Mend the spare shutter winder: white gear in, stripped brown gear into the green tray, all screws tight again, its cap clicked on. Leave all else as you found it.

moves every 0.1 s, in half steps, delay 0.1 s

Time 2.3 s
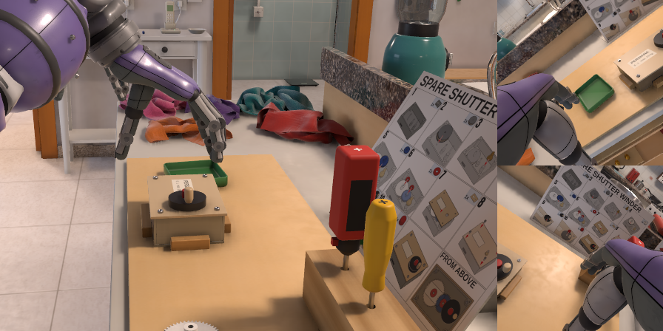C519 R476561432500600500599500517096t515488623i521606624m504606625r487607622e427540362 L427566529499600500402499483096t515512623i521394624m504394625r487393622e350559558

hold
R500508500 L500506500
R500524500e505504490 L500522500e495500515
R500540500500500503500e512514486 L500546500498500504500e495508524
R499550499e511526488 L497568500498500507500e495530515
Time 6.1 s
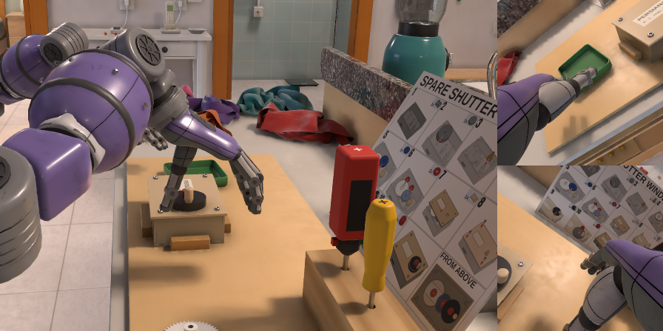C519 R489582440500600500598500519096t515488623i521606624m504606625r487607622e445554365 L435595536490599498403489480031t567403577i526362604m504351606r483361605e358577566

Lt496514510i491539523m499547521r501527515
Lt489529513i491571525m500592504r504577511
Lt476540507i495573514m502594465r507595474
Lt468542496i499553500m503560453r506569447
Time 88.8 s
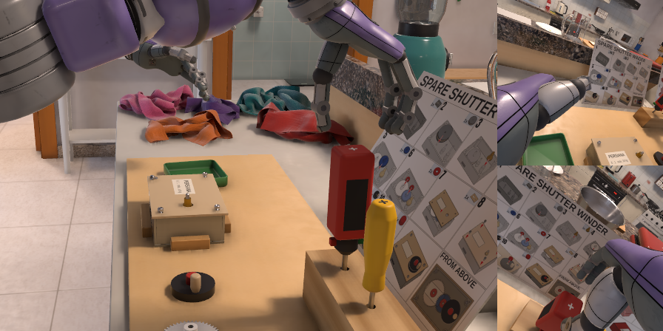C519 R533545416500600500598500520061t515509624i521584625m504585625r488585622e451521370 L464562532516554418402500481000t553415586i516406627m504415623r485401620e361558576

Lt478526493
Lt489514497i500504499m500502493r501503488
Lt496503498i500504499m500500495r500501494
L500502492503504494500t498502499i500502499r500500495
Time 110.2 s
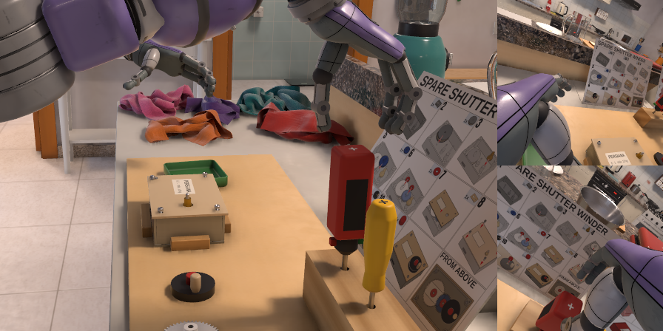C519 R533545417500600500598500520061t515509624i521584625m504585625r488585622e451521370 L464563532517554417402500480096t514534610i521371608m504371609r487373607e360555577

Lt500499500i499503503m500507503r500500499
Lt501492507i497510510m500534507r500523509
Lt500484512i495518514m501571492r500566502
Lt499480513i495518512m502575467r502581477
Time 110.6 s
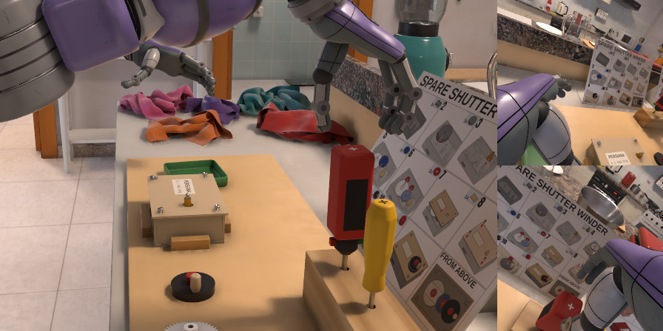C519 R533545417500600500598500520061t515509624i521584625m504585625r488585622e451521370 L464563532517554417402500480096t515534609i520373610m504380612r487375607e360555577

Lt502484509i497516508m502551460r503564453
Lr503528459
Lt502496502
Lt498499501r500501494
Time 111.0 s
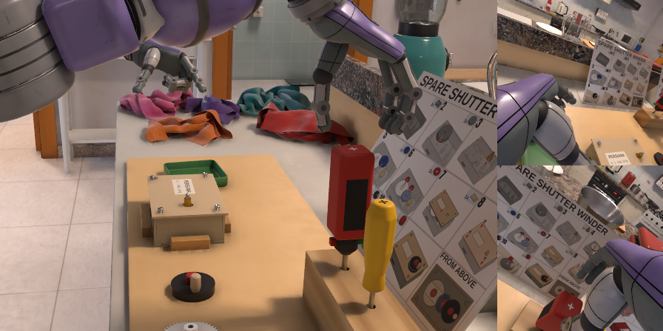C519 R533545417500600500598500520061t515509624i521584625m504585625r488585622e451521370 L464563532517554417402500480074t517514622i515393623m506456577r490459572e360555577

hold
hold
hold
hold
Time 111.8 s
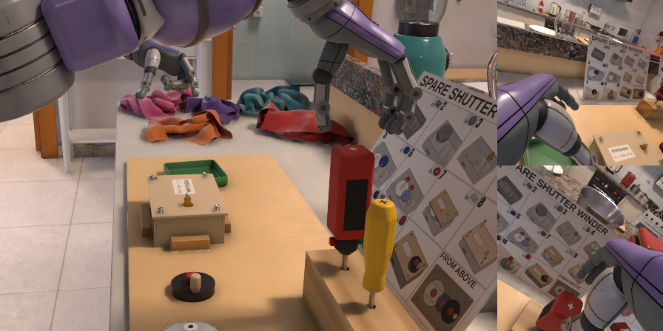C519 R533545416500600500598500519061t515509624i521584625m504585625r488585622e451521370 L464565528513566426401506488053t515502624i515411624m506457575r490460566e363553578

L496512469533514495500i501512484
L497514467533514495500i501510488
L497514467533516492500t500513498i501510493
L497512467531516493500i501509498
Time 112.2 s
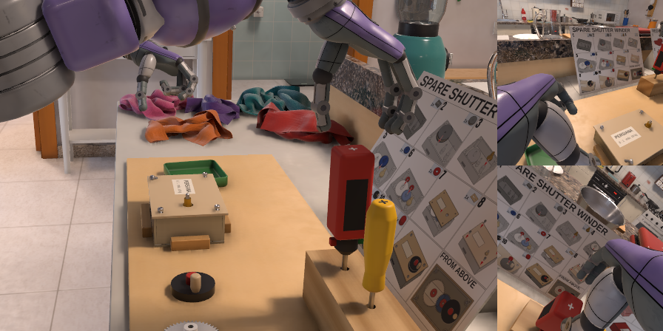C519 R533545417500600500598500519061t515509624i521584625m504585625r488585622e451521370 L463568523510580440401511499041t515496625i516424609m506457575r490460566e367554578

L497514467533514495500t500506500i500503499
L497514467533514495500t500486500i500499499m500500499r500500499
L496514466533514492500t500499500i500502500r501500500
L496514466533514492500t500497499i501504500
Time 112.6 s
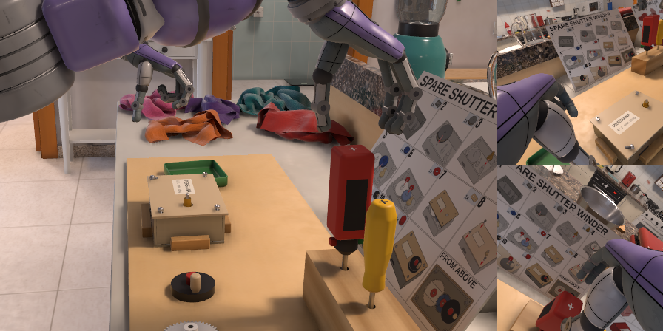C519 R533545416500600500598500519061t515509624i521584625m504585625r488585622e451521370 L463571517508591460402514512042t515499625i517428607m506457574r490460566e374557576

L496514466531514493500t500498499
L496514466533516495500t500492494i501504500
L496516466533516495500t500491493r499500500
L496516466531514493500t500490486
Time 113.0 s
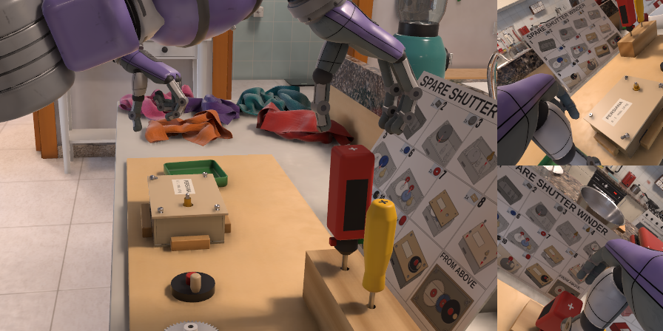C519 R533545417500600500598500519061t515509624i521584625m504585625r488585622e451521370 L462575510509598482405514527035t515495622i518433607m506457574r491460566e383560573

L495516467531514493500t501488486
L495516467533514495500t501489489
L496516466533514495500t501490494
L496516466531514493500t501491498
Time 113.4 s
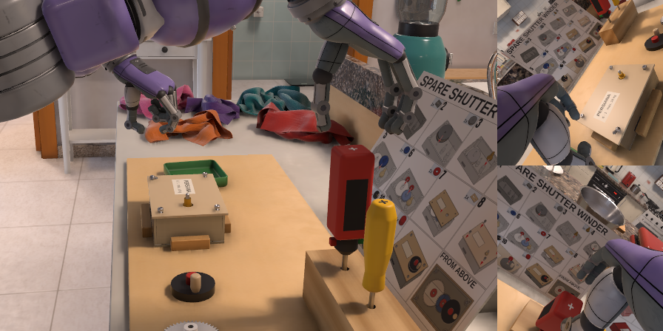C519 R533545417500600500598500519061t515509624i521584625m504585625r488585622e451521370 L461578504513599505409510539021t516481607i518434607m506457574r490460566e393563569

L495518464533516492500t500498500i500502500
L495518467533516492500t500498499i500506498m500500498r500499498
L496526469530514494500t500498500i499500500m500500501r501500500
L496534471529512496500t501496500m500500501
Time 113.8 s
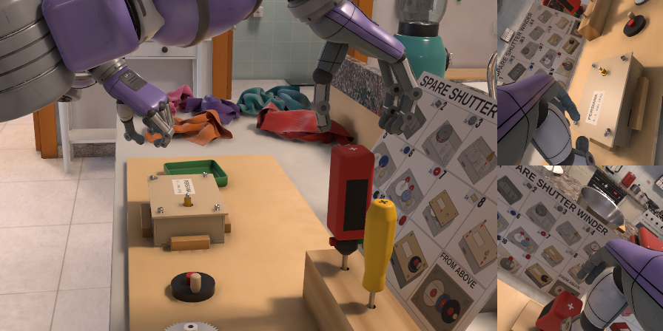C519 R533545417500600500598500519061t515509624i521584625m504585625r488585622e451521370 L461582498520594526414504551014t517476606i518438607m506457573r490460565e403565563

L497540481519508497500r500500501
L498540491t500498499i500503499m500500499r500500499
L499526499t500498500i500500501m500499500r499500500
Lt500499500
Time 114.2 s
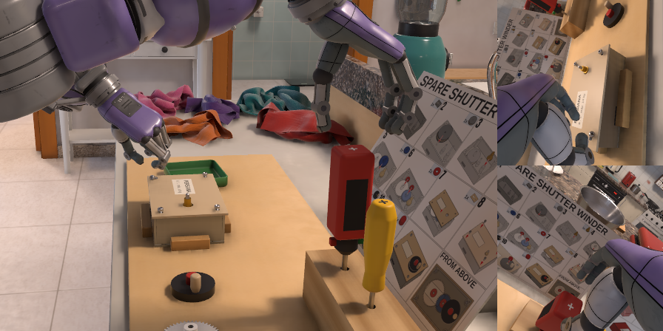C519 R533545417500600500598500520061t515509624i521584625m504585625r488585622e451521370 L460590495523591535417500555010t517472606i518436607m506457574r490460565e406569558

Li500498501m500500501r500500501
hold
L500502500
L501512504
L504522507
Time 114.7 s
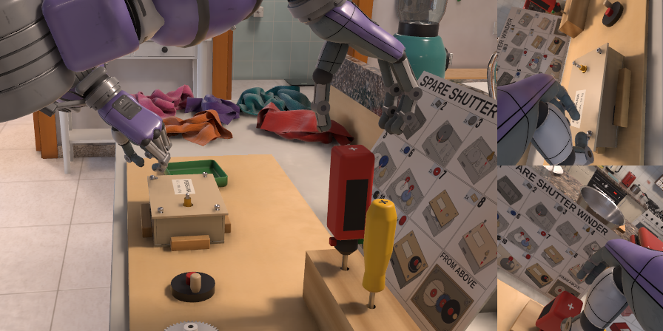C519 R533545416500600500598500520061t515509624i521584625m504585625r488585622e451521370 L460590495523591535417500555011t517471606i518435608m506457574r490460566e405570558

L505522509
L505518506
L505516506
L504514504
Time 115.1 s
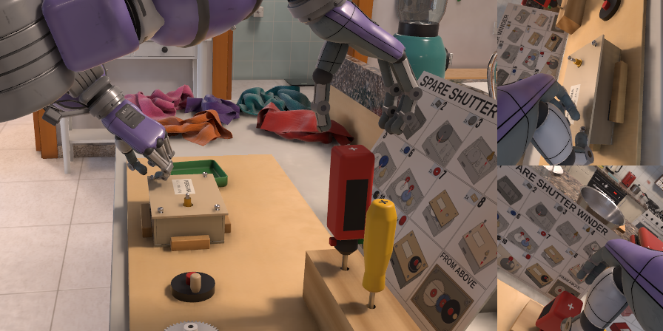C519 R533545417500600500598500520061t515509624i521584625m504585625r488585622e451521370 L461595496523591535417500555011t517471606i518435608m506457574r490460566e402571559

hold
hold
hold
Lt500495500i500505500
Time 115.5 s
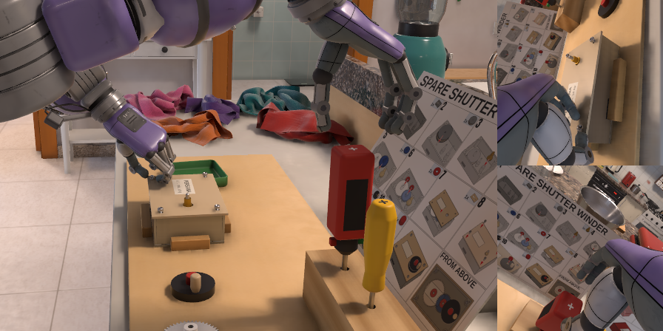C519 R533545416500600500598500520061t515509624i521584625m504585625r488585622e451521370 L462596497523591535417500555010t517471606i518435608m506457574r490460566e401571560

hold
Li500505500
Li501505500
Lt500499500i501505500
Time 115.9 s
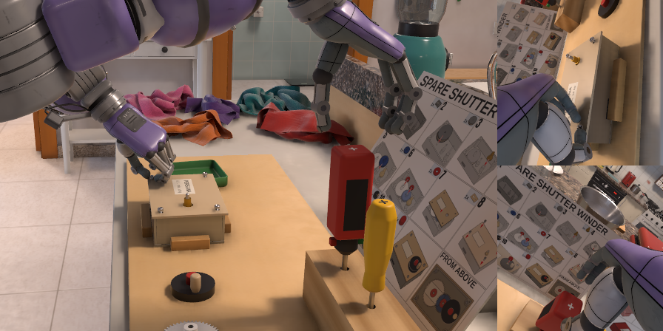C519 R533545416500600500598500520061t515509624i521584625m504585625r488585622e451521370 L462596497523591535417500555004t517467606i518439608m506457574r490460566e401571560

Lt500499500i501505500
Lt500498500i500505500
Lt500497500i500505500
Lt500501500i500501500
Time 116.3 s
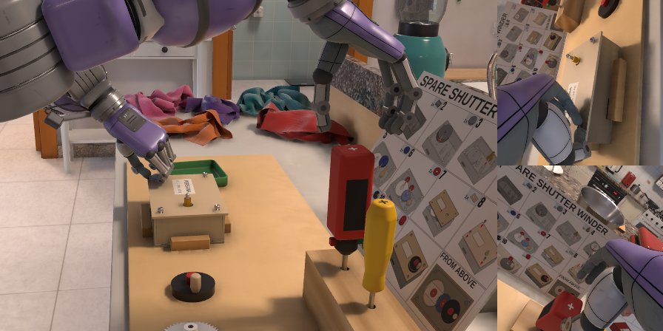C519 R533545416500600500598500520061t515509624i521584625m504585625r488585622e451521370 L462596497523591535417500555000t517465606i519445608m506457574r490460566e401571560

Lt500499498i500502498m500500499r500500499
Lt501497498i501503498m500500497r500500497
hold
Lm500500497r500500497
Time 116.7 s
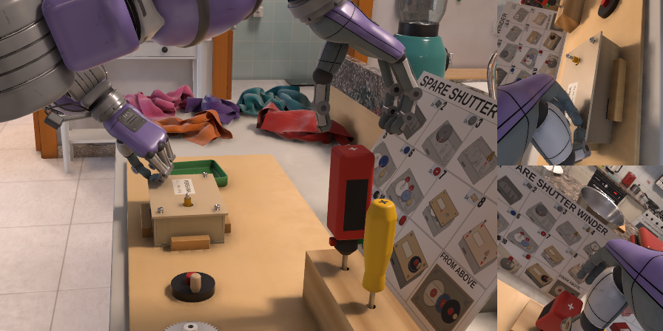C519 R533545417500600500598500520061t515509624i521584625m504585625r488585622e451521370 L462596497523591535417500555000t517465606i519446608m506457572r490460564e401571560

Lt500498500i500502499m500500497r500500497
Lm500500497
Lm500499498r500499498
hold
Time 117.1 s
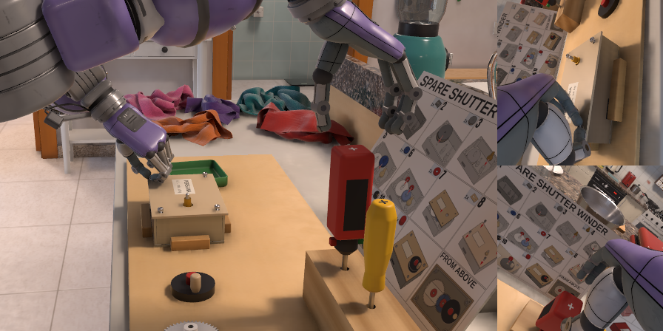C519 R533545416500600500598500520061t515509624i521584625m504585625r488585622e451521370 L462596497523591535417500555000t517465606i519446608m506457569r490460561e401571560

R480502507 L500498500
R441508521 L497492497
R412512531e470502455 L497484497e508490500
R403512533 L497478497e511486501
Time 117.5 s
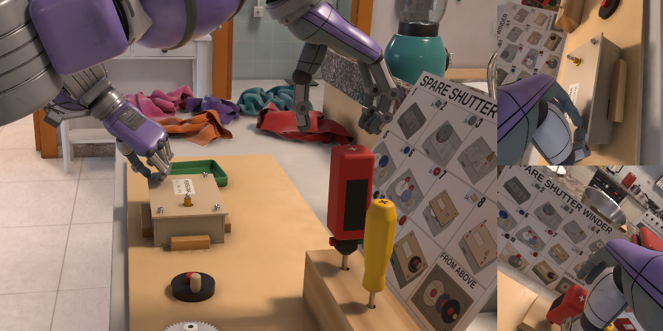C519 R525546419500600500598500520061t515509624i521584625m504585625r488585622e449521367 L462595497523591535417500555000t517465606i519446608m506456568r490459560e402571560

R403514536504498502500 L500480500491494502500
R409520539508498503500 L503486503480486505500
R419528541515494508500 L504494504471480507500
R438534542524490511500 L504498504469478507500
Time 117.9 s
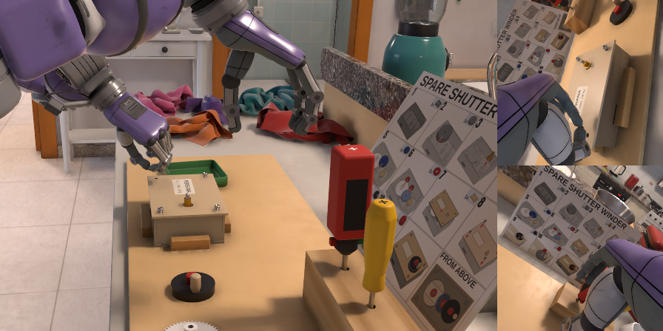C519 R505549427500600503598499521061t515509624i521584625m504585625r488585622e444522359 L462591496519594528413503549000t517465606i519446608m506456568r490459560e402570560

R455538543529488514500 L503500506469478507500
R464540544532488514500 L503500506469480504500
R465540542533488513500 L503500506469480504500
R468540539533488513500 L503500506469478507500
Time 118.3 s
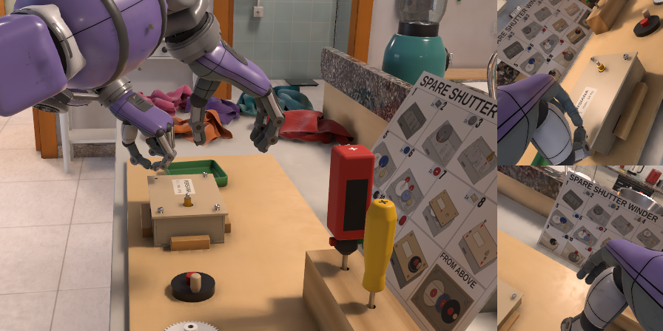C519 R495557437490597524596503529061t515509624i521584625m504585625r488585622e441528355 L462592497513599507406509534000t517465606i519446608m506456568r490459560e397571562

R468540539532488514500 L501502504469478507500
R468542542532488514500 L503502506469478507500
R468540542532488511500 L503502506469480507500
R468542539532488511500 L503502506469480507500
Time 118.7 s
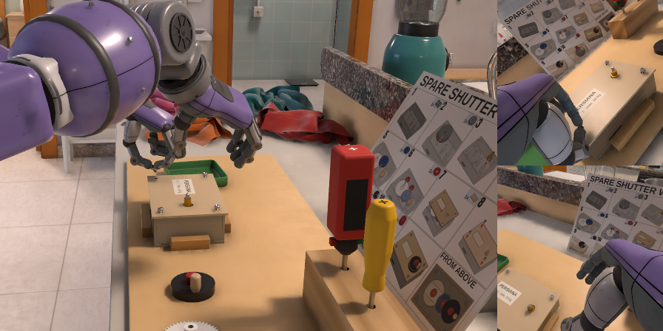C519 R486567448476586546592504540061t515509624i521584625m504585625r488585622e438537351 L462592497508598483401510514000t517465606i519446608m506456568r490459560e390574564

R468540539532488511500e492526494 L501502504470480506500e473504509
R470542541532488511500 L501502504470478506500
R468542542532490511500 L501502504470478506500
R468542542531490513500 L501504504470480506500
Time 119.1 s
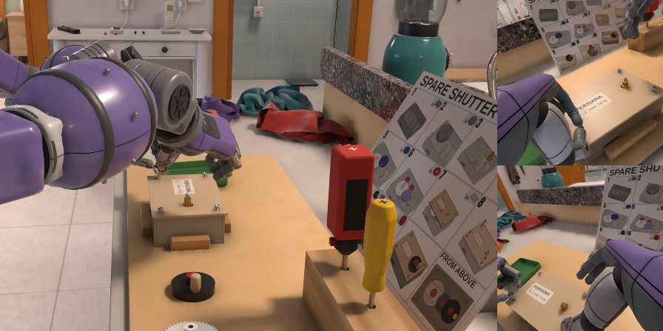C519 R480574456466573560588502547061t515509624i521584625m504585625r488585622e436541351 L462592497508593465400508498000t517465606i519446608m506456568r490459560e385574565

R474534534525492510500 L500504506467478505500
R489516515513496505500 L500504506469478507500
L501502504476484506500
L501502501489492502500
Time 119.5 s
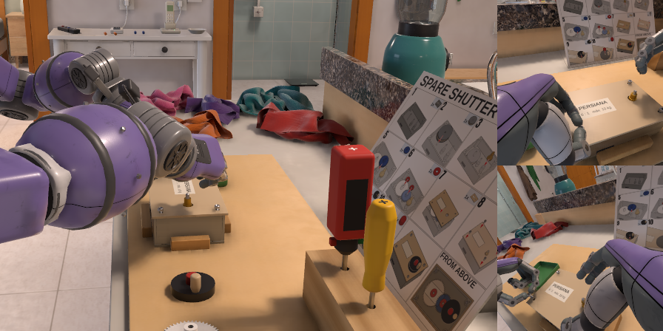C519 R475579462459562567586500552061t515509624i521584625m504585625r488585622e436548352 L463592497510584446402501482000t517465606i519446608m506456568r490459560e379577566

hold
hold
hold
L500504500
L500506500
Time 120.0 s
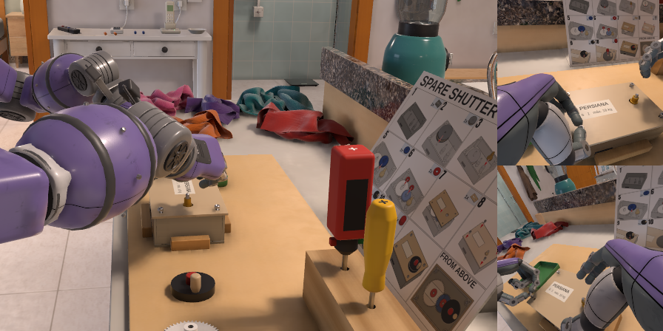C519 R475579462459562567586500552061t515509624i521584625m504585625r488585622e436548352 L463592497511582444402500480000t517465606i519446608m506456568r490459560e377577566

L500508500
L500508500
L499508499
L499506499
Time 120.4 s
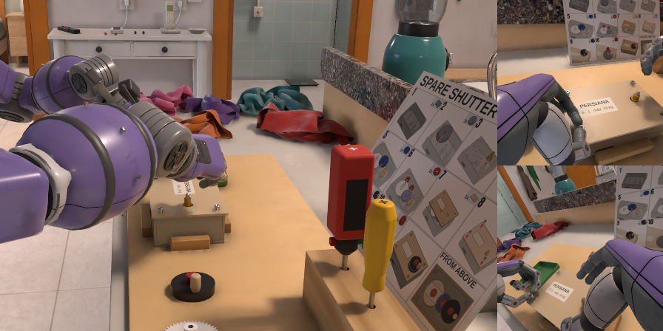C519 R475579462459562567586500552061t515509624i521584625m504585625r488585622e436548352 L463594497511582444402500480000t517465606i519446608m506456568r490459560e377578565

hold
hold
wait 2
L499502501
L499504501
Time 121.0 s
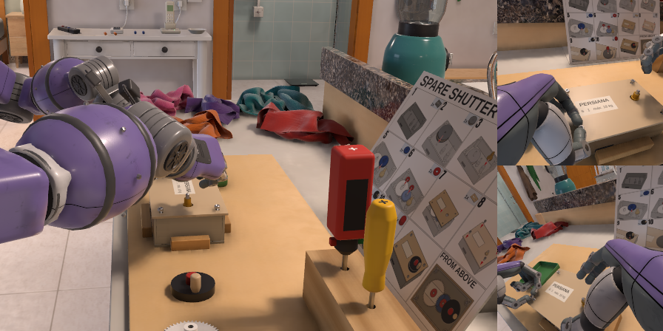C519 R475579462459562567586500552061t515509624i521584625m504585625r488585622e436548352 L463595497511582444402500480000t517465606i519446608m506456568r490459560e377578565

L500504500
L500504500
L500506500
L500506500
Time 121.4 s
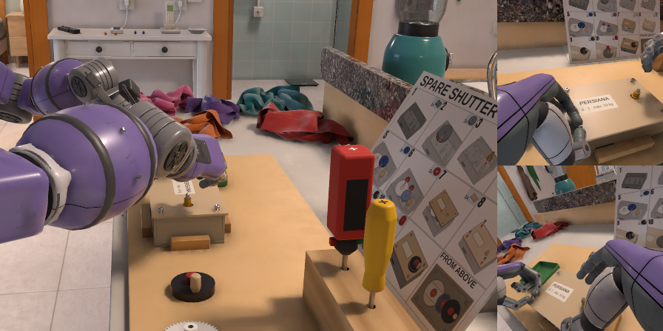C519 R475579462459562567586500552061t515509624i521584625m504585625r488585622e436548352 L462596497511582444402500480000t517465606i519446608m506456568r490459560e376578565

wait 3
Lt500499499i500501499
Lt501500500i500501500
Lt500501500i500499500
Lt500502500i500498500
Lt500503501i500497500
Lt500504500i500497500
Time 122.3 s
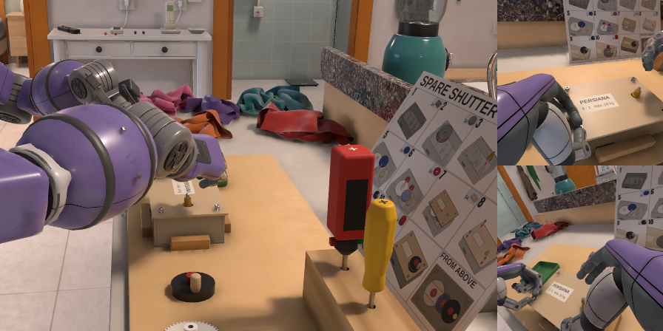C519 R475579462459562567586500552061t515509624i521584625m504585625r488585622e436548352 L462596497511582444402500480000t517465606i519444608m506456568r490459560e376578565

Lt500507501i499492500m500500502r500501502
Lt500504500m500501503r500501504
Lt500502500m500501505r500501504
Lm500500504r500500503
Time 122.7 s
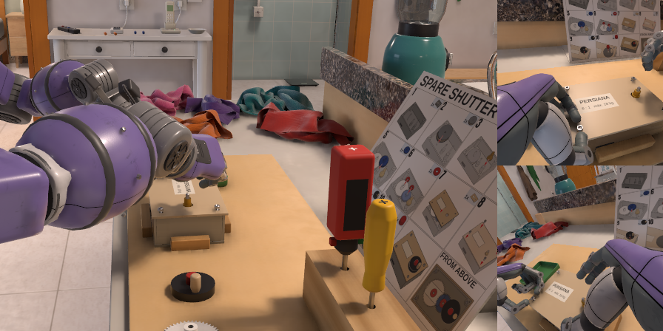C519 R475579462459562567586500552061t515509624i521584625m504585625r488585622e436548352 L462596497511582444402500480010t517472607i518437608m506456570r490460562e376578565

Lr500500502
hold
Lm500500501r500500501
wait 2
R515480481486504494500 L500490503
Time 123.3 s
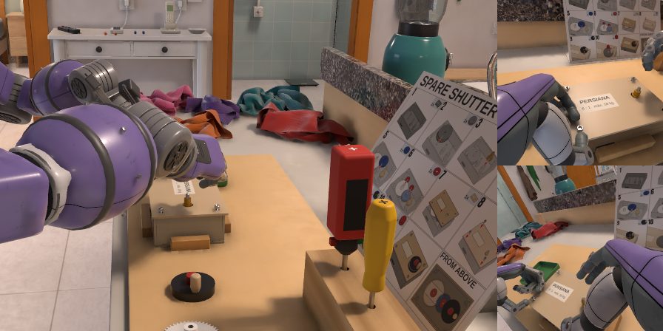C519 R475579462459562567586500552061t515509624i521584625m504585625r488585622e436548352 L462596497511582444402500480011t517471606i518435608m506457574r490460566e376578565

R532460463472510490500 L500476506
R539448454465514486500 L497458508
R540450455464514487500 L497442511497500500500
R539450457464512487500 L499432523494500500500
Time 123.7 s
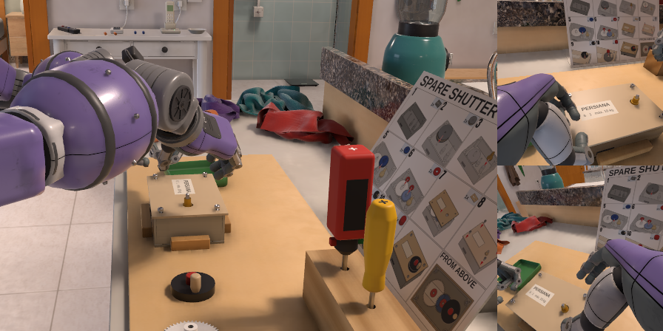C519 R483570453471578555590503544061t515509624i521584625m504585625r488585622e437540351 L462588499512582443402500480011t517471606i518435608m506457574r490460566e377575567

R539448457464512487500 L502428536492500500500
R537450458465514486500 L503436560485502498500e464440538
R537452458465514486500 L504446582475502496500
R537452458465512486500 L507454594468500494500
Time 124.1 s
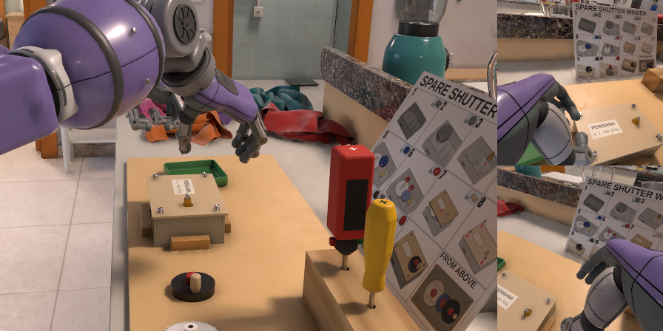C519 R491561444482591538594504535061t515509624i521584625m504585625r488585622e439534353 L462576508512576437402499480011t517471606i518435608m506457574r490460566e375567572

R539454459465512488500 L508456595466500493500
R540454458465512488500e517458522 L510454594468500494500e459480508
R543456458465512488500 L510456588471498494500
R556458455469512487500 L504472555480500496500
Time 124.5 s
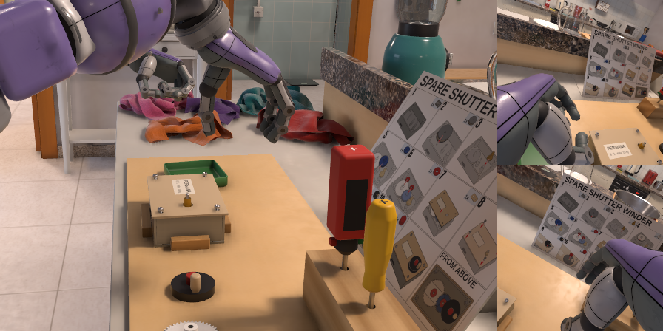C519 R500552434494599515597502526061t515509624i521584625m504585625r488585622e442526357 L464565528516559421402500480011t517471606i518435608m506457574r490460566e362557577

R573466450474510489500 L502492520
R590478448 L501500501
R600490453 L500500497500500500500
R604496454499500499500 L499500499
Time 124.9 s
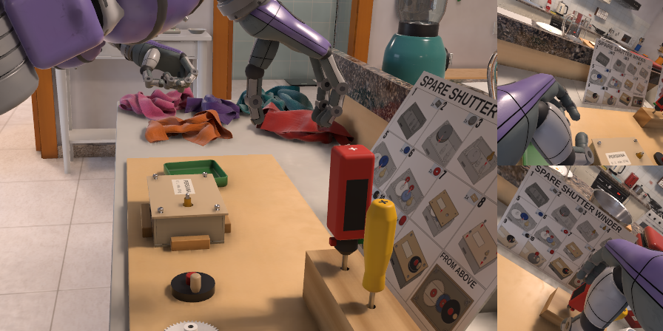C519 R516545423499600501598500520061t515509624i521584625m504585625r488585622e446521362 L464563532516554417402500481011t517471606i518435608m506457574r490460566e361559576

R597496458
R559498476
R525500491
hold
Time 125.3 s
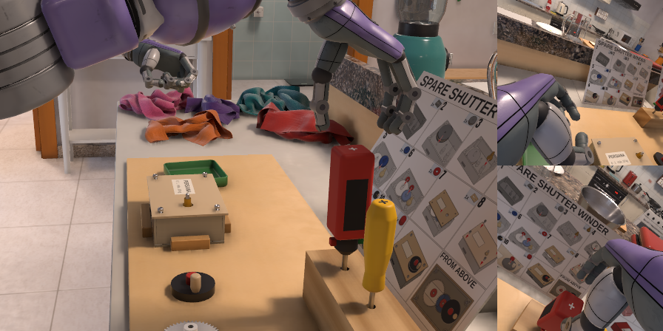C519 R533545417499600500598501520061t515509624i521584625m504585625r488585622e451520370 L464563532516554417402500480011t517471606i518435608m506457574r490460566e361559576

hold
R499524501t500503500i500498500m500498500r500498500
R497548503499502499500t500506500m500499500
R496564501t500502500m500498500
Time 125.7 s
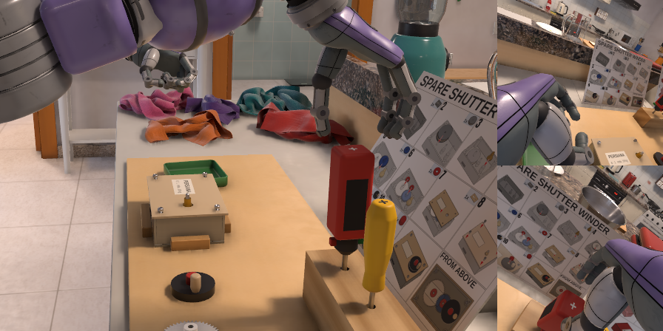C519 R532548417500600500598500520059t515510624i521583625m504584625r488584622e451521369 L464563532516554417402500481011t517471606i518435608m506457574r490460566e361559576

R497568500
R500564500
R500552500
R500528500
